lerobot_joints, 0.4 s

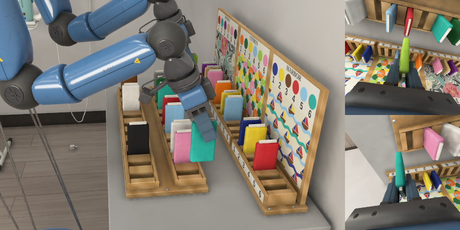R joints 16 5 113 7 -94 -13, 524 -313 999, 42 0 -91, 0 100 0, 20. L joints -32 18 104 -13 -101 27, 544 -13 1047, 42 0 -91, 0 100 0, 20. Torso joints 782. Base. Camera 313 -1052 1412, 16 88 -44, 99 -16 3
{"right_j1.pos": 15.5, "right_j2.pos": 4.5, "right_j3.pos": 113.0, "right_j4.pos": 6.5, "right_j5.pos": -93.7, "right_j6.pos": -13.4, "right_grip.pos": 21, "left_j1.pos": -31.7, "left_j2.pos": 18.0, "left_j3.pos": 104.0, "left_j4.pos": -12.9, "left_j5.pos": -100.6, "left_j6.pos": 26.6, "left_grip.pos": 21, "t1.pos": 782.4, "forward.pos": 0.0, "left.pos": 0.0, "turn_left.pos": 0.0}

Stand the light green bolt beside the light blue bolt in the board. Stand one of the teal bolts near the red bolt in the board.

{"right_j1.pos": 18.5, "right_j2.pos": 18.2, "right_j3.pos": 93.9, "right_j4.pos": 7.5, "right_j5.pos": -88.4, "right_j6.pos": -16.8, "right_grip.pos": 0, "left_j1.pos": -32.2, "left_j2.pos": 31.0, "left_j3.pos": 79.5, "left_j4.pos": -12.8, "left_j5.pos": -89.1, "left_j6.pos": 29.6, "left_grip.pos": 0, "t1.pos": 782.4, "forward.pos": 0.0, "left.pos": 0.1, "turn_left.pos": 0.0}
